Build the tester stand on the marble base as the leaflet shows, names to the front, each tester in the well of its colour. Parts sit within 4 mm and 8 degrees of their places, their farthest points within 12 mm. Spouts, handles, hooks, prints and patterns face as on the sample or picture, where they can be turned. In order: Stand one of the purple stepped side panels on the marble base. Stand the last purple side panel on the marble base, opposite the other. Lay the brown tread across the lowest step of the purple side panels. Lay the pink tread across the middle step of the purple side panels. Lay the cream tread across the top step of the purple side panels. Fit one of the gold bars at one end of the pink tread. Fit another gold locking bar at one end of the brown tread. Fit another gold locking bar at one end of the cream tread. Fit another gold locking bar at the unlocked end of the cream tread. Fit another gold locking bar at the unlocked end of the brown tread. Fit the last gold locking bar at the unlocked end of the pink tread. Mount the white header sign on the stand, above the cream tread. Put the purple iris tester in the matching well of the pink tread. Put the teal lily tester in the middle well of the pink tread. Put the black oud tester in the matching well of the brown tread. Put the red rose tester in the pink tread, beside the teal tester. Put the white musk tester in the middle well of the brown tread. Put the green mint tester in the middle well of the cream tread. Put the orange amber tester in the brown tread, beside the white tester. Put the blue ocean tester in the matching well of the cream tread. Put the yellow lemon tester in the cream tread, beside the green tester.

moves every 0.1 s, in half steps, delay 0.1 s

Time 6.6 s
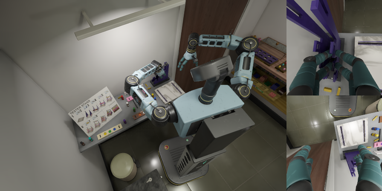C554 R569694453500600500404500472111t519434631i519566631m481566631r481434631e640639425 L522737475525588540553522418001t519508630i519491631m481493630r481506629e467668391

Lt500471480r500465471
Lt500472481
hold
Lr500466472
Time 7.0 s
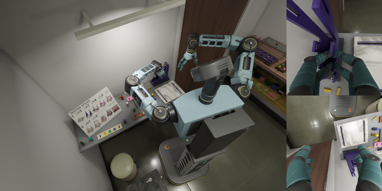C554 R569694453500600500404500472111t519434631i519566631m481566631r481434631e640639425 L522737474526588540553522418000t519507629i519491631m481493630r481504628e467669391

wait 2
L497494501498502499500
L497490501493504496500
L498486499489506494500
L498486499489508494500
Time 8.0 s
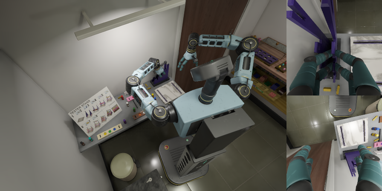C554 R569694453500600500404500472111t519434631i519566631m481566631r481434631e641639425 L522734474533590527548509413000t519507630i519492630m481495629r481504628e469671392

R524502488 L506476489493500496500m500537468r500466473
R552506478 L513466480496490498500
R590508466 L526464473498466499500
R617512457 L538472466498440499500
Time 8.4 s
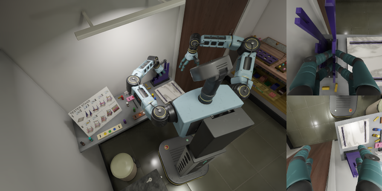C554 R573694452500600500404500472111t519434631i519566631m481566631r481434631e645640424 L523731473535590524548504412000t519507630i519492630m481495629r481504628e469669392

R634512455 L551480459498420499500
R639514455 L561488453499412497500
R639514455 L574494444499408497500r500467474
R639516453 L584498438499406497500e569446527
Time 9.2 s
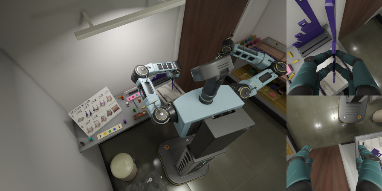C554 R624700435499600501404499472111t519434631i519566631m481566631r481434631e685671390 L548727455497591542600502503000t519507630i519492630m481495629r481504628e488652398

R629522439e523584370 L530502477501424498500
R626524432e512550351 L515502488501442498500
R621526423e499526342 L505500494501466498500
R611528421e486510346
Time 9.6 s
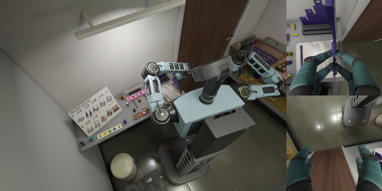C554 R647705425498600501404498472111t519434631i519566631m481566631r481434631e687684365 L553728451480591538589500546000t519508630i519492630m481495629r481504628e498653400

R588524431499502497500e478498373
R564514447499504497500e479486406
R535506468e487486443 L498498499500500500500
R515502485 Li500541463r500467475
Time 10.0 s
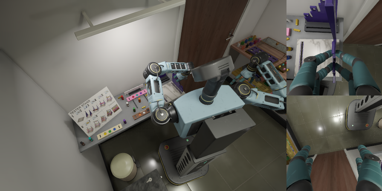C554 R662708413499600500404499473111t519434631i519566631m481566631r481434631e683683345 L553728451479590537587500549000t519508630i519492630m481495629r481504628e499653400

hold
hold
hold
hold
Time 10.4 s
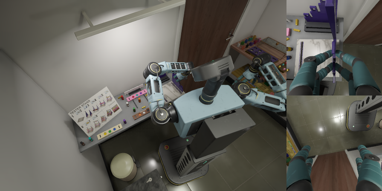C554 R663709413500600500404500474111t519434631i519566631m481566631r481434631e683683345 L553728451479591537587500549000t519508630i519492630m481495629r481504628e499653400

hold
L497498496
R497496496
hold
Lt500471480r500468476
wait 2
L499506497499496506500
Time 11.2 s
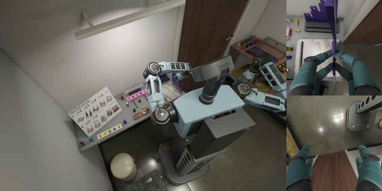C554 R663708412500600500404500473111t519434631i519566631m481566631r481434631e683683345 L553728451479591537587500549000t519508630i519492630m481495629r481504628e499653400

L498514499497494510500
L498516499497494510500
L499514497
L497512496
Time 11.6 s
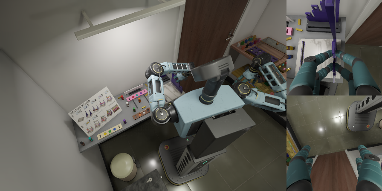C554 R663709413500600500404500474111t519434631i519566631m481566631r481434631e683683345 L553731451473590535586505552000t519508630i519492630m481495629r481504628e503655401

L497514496502500501500
L497516496
L499518497
L499524497
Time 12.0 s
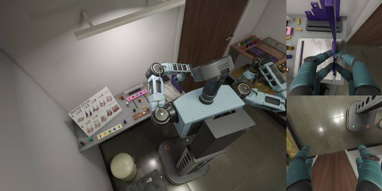C554 R663708412500600500404500473111t519434631i519566631m481566631r481434631e683682345 L553733451473590535585505552000t519508630i519492630m481495629r481504628e503656402

L498528499
L496526498r500469477
Li500540466r500465469
hold
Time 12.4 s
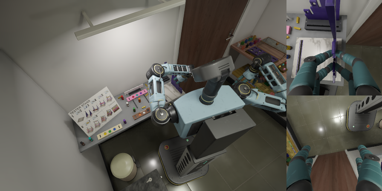C554 R663708412500600500404500473111t519434631i519566631m481566631r481434631e683682345 L553735451473589536585505552000t519507630i519492630m481495629r481504628e503657402

hold
hold
L498520499
L498524499
hold
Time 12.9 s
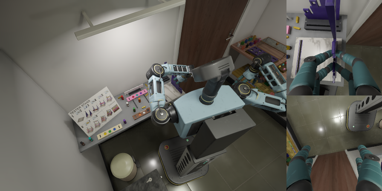C554 R663708412500600500404500474111t519434631i519566631m481566631r481434631e683683345 L553736451473589536585505552000t519507630i519492630m481495629r481504628e504657402

L496518498
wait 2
L497506496
L497498496t500477487i500533477m500530478r500472480
L497496496t500492496i500512494m500511494r500489494
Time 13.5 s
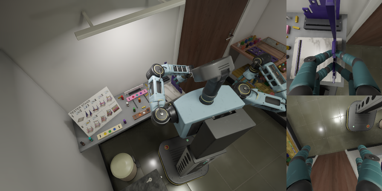C554 R663709412500600500404500474111t519434631i519566631m481566631r481434631e683683345 L553736451473590535585505552000t519508630i519492630m481495629r481504628e503657402

R499498497 Lt500501500i500499500m500499500r500501500
Lt500503500i500497500m500497500r500503500
Lt500504500i500496500m500496500r500504500
Lt500508500i500492500m500490501r500510501
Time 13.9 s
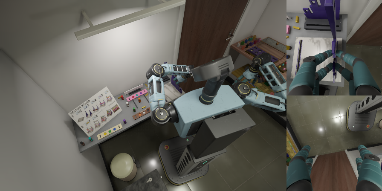C554 R663708412500600500404500473111t519434631i519566631m481566631r481434631e683683345 L553736451473590535585506552005t519511630i519489630m481492630r481507628e503657402

Lt500508500m500489501r500513502
Lt500505500m500492501r500514502
L501496498t500502501i500498501r500506502
L506480489r500501501
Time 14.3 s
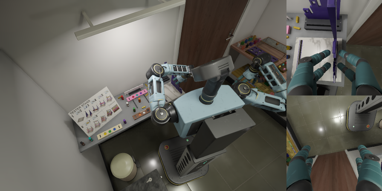C554 R663708412500600500404500473111t519434631i519566631m481566631r481434631e683683345 L553736451473590535585506552020t519518630i519483630m481483630r481518630e503657402

L511460483
L512446477500502500500
L506442476499508502500t500499500i500501500
L480448483498528504500t500493498i500510497m500508498r500491498
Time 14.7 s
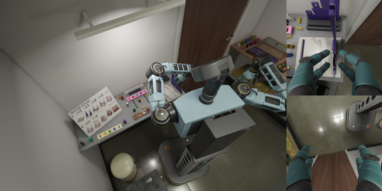C554 R663708412500600500404500473111t519434631i519566631m481566631r481434631e683683345 L555729448473590535586505551021t519519631i519482631m481482631r481519631e503652401

L452458493496550507500t500498500i500502500m500502501r500497500
L422472511495572509500t500493497i500511496m500510497r500489496
L404486529496586512500t500502501i500497501m500498501r500502501
L394498553498592512500t500502501e384500458
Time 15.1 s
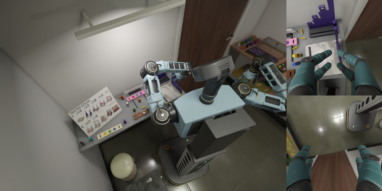C554 R663709412499600500404499473111t519434631i519566631m481566631r481434631e683683345 L546722448482589541598510520008t519513630i519489629m481488630r481512629e486647396

L392508572501594512500e398512458
L396512588502594513500e413528464
L402510593505594512500
L410506591508590511500
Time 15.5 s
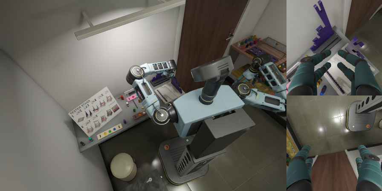C554 R663708412499600500404499473111t519434631i519566631m481566631r481434631e683683345 L528723462502589546591517463016t519516631i519484631m481484631r481516631e469652389

L420500580509584509500
L439496561510568507500
L458496541507550504500
L478498520505530503500
